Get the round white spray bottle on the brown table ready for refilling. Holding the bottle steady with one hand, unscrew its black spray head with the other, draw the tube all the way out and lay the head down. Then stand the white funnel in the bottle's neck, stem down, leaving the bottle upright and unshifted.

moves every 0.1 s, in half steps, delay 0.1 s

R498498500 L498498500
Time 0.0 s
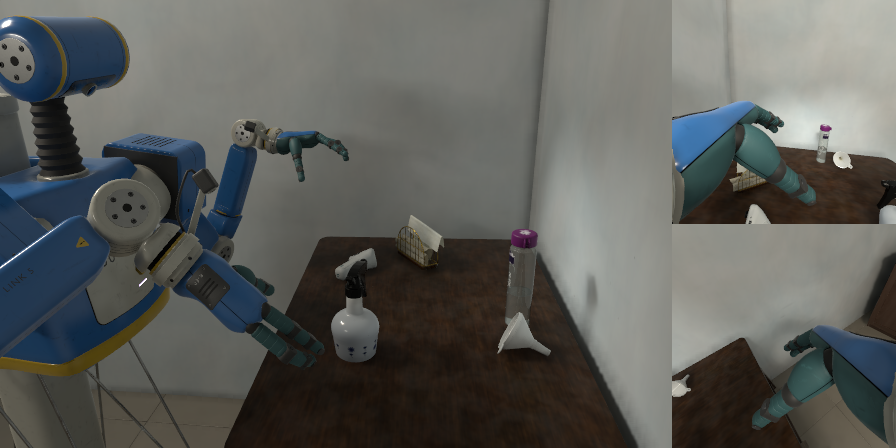C520 R483583391552565555551528419096t515488623i521606624m504606625e389577331 L490578557548558434412536468096t515512623i521394624m504394625e413635572

R498494500 L498494500
R498484500e500488500 L498484500e500488500
R498472500e500474500 L498472500e500474500
R498460500e500462500 L496460499e500462498
R496450501e500456500 L496450499e502454502
R496440499e504450499 L498438498e505446507
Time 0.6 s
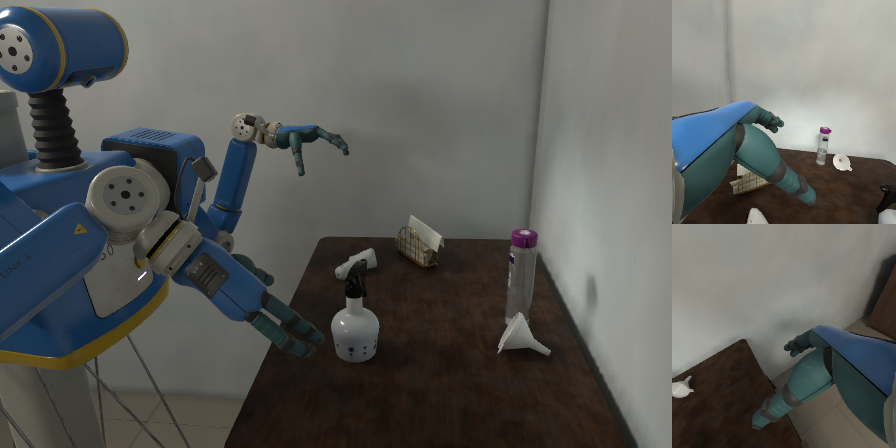C520 R483579391552565555551528419096t515488623i521606624m504606625e389572331 L490573557548558434412536468096t515512623i521394624m504394625e413630573

R498440498e502448500 L498440500e505444507
R498448500e502452500 L498448500e500452502
R498452500e500454500 L498452500e500456498
R498452500e500454500 L498452500e500454498
R498452498e500454500 L498452500e500456498
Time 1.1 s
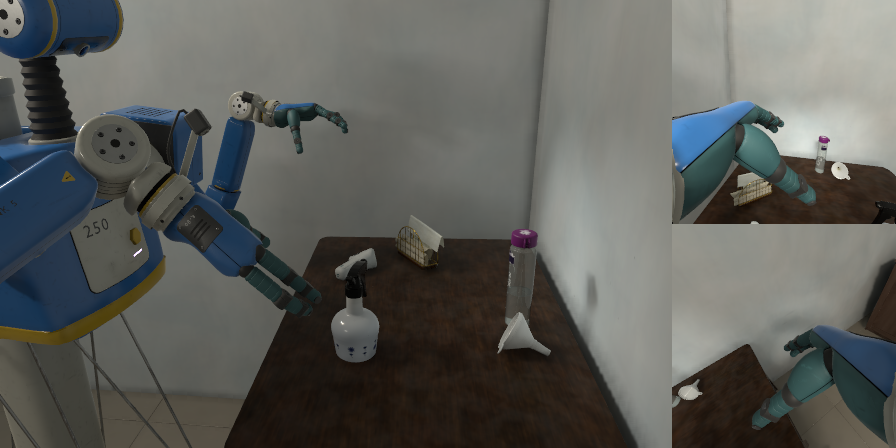C520 R483564391552565555551528419096t515488623i521606624m504606625e389558331 L490559557548558434412536468096t515512623i521394624m504394625e414615574

R498452498e500454500 L498452500e498454500
R498452500e500454500 L498452498e500454500
R498454500e500456500 L496454499e500456500
R498454500e500458500 L496454499e500458498
R498452498e500456500 L498452500e500456500
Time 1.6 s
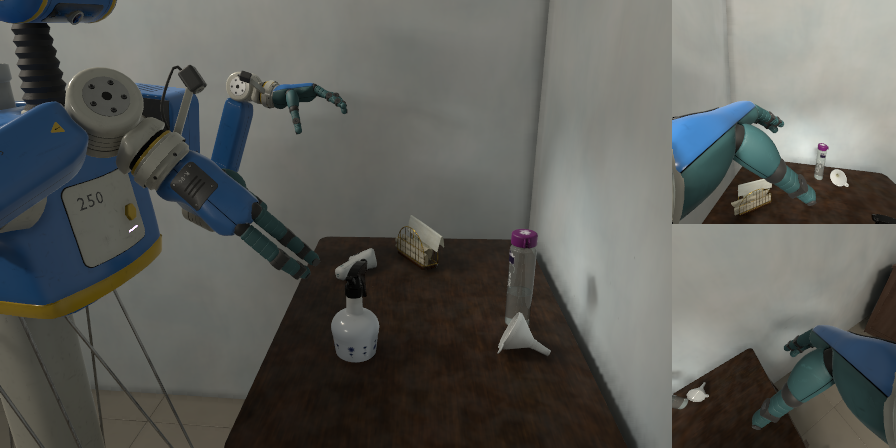C520 R483553391552565555551528419096t515488623i521606624m504606625e389546331 L490547557548558434412536468096t515512623i521394624m504394625e414604574

R496454501e500458500 L498454500e500456498
R496452501e500456500 L498454500e500456500
R498454500e500456500 L498454500e500456500
R498460498e498458500 L498458500e497460496
R498472498e496466499 L498470500e494470491
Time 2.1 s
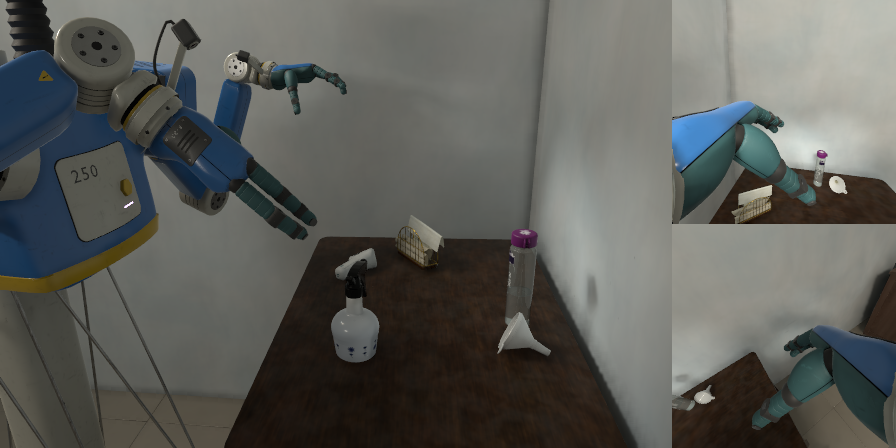C520 R483543391552565555551528419096t515488623i521606624m504606625e389537331 L490537557548558434412536468096t515512623i521394624m504394625e414595574

R498484500 L496484499e494484491
Le497496496
hold
hold
hold
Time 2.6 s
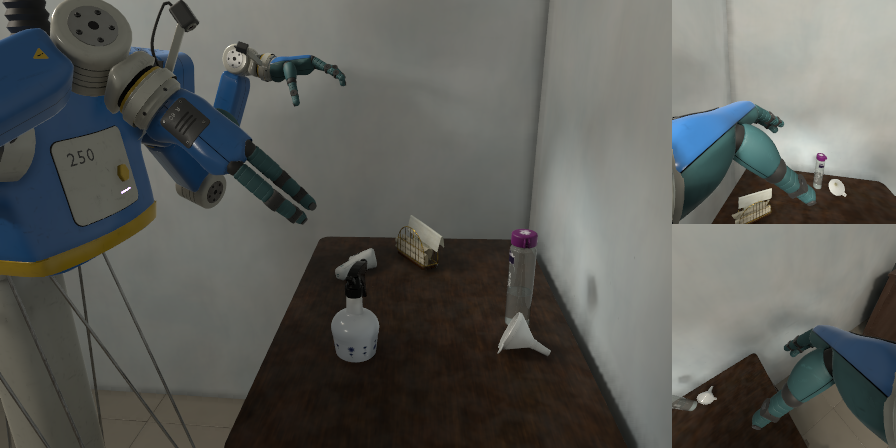C520 R483539391552565555551528419096t515488623i521606624m504606625e389533331 L490534556548558434412536468096t515512623i521394624m504394625e413591572

L498496500
Ri500501500
Rt500495498i500507497m500503498
Rt499487494i500515492m500511494
Rt498480488i500520488m500519488
Rt498481486i500519486m500520485
Ri500515487
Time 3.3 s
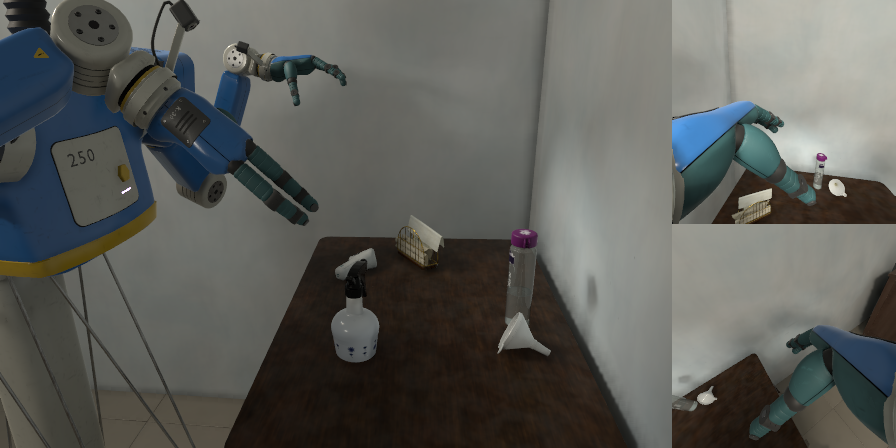C520 R483539391552565555551528419096t514476618i521616619m504616620e389533331 L490534557548558434412536468096t515512623i521394624m504394625e413591572

Rt502494493i500509490m500507494
Ri500503496
Ri500500499
R496502503t500506506i500487510m500490508 L497500496502502498500t500491501i500509501m500509500
R500514510501496496500t500512510i500486511m500488510 L500504490505510495500t500489501i500512501m500512500
